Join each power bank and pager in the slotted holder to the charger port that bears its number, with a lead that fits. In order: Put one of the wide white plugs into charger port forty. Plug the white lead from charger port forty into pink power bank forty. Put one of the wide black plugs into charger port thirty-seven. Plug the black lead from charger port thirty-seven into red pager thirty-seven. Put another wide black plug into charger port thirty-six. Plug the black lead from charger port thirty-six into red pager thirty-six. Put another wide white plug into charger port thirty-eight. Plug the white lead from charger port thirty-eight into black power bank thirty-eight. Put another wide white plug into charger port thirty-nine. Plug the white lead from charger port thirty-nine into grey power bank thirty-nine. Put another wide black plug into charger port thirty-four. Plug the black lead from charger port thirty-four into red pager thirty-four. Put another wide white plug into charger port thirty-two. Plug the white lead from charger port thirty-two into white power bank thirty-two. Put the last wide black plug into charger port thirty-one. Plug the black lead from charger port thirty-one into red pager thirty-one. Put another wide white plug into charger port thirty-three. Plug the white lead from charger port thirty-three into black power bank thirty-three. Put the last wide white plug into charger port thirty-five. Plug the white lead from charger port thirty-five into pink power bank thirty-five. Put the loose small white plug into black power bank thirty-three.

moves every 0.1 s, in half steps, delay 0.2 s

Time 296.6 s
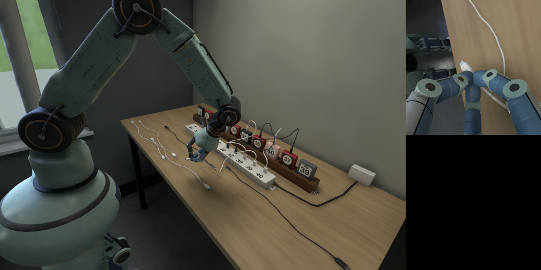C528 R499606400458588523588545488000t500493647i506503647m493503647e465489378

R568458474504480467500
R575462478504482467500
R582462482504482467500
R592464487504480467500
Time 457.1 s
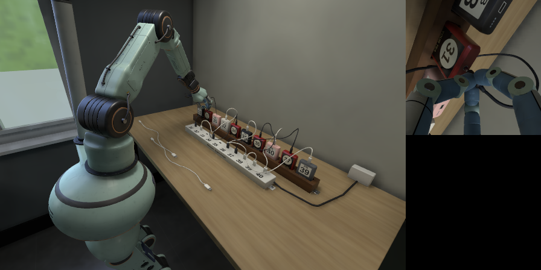C528 R515603532550578538564437545001t500496644i509504646m490504646e460497447

R503504500
R503508500
R503510500
R501512501
R500512500
R500514500
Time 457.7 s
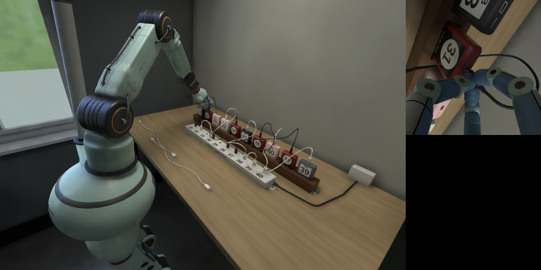C528 R515604532550578538563437545001t500496644i509504646m490504646e460497448

R501512501
R501512501
R503512500
R504512499
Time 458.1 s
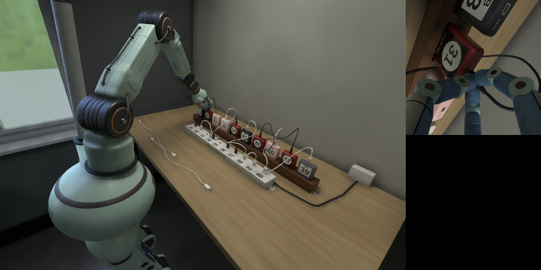C528 R515605532550578538563437545001t500497644i509504646m490505645e460498448

R503512500
R500512503
R501512501
hold
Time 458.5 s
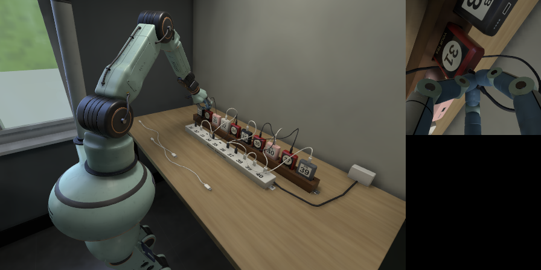C528 R515605532550577538563437545001t500497644i509505645m490505645e460498448

hold
hold
R503506500i487496494m513496494
R503502500t500501500i499500500m501500500
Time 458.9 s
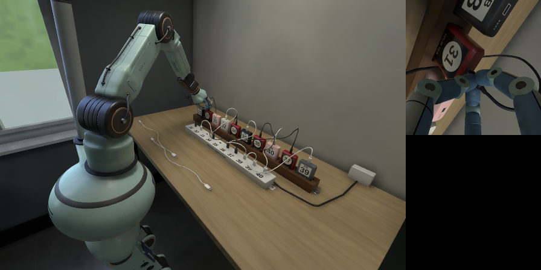C528 R515605532550577538563437545001t500497644i509505646m490505645e460498448

R503502500t500498500i502501500m498501500
Rt500495500i503502500m497502500
Rt500489501i504503500m496503500
R500498500t500490502i505503500m495504500
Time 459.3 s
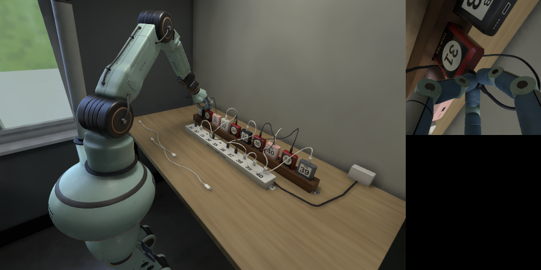C528 R515605532550578538563437545004t500496644i512506646m488506646e460497448

R501492501t500493502i502502500m498502500
R501488501t500496501m501500500
R503486503m502499501
R503484503
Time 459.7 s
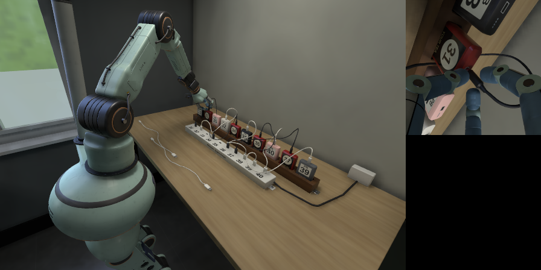C528 R515604532550578538564437545018t500485646i515509646m484509646e460497448

hold
R501496501t500499501
hold
hold
